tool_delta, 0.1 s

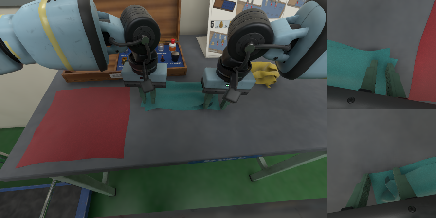R 157 330 263, 1 100 1, -100 0 5, 42. L -47 333 290, 0 100 0, -100 0 6, 17. Base. Head -4 53. Camera 354, 0 80 60, 100 0 0

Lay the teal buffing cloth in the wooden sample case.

R500496474500500500500 L499498479500500500503 B500500500
